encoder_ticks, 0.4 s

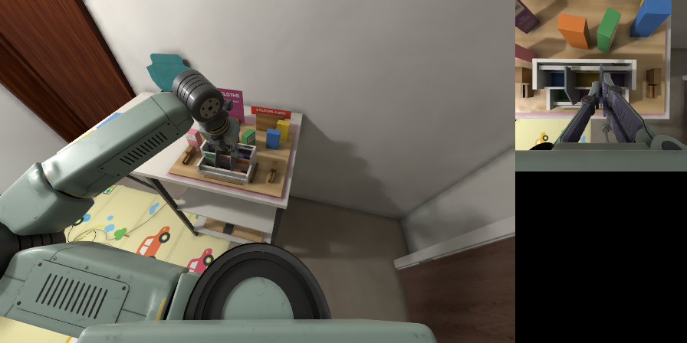R joints -85 96 66 131 83 83 -35, 637 78 121, 40 -11 -91, -26 -97 1, 2. Torso joints 578. Base. Camera 232 0 502, 63 0 -78, 0 -100 0
1085,3138,2799,3543,2995,2993,1651,2,578,0,0,2048

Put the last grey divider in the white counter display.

1081,3125,2824,3555,3020,2981,1648,0,578,0,0,2048
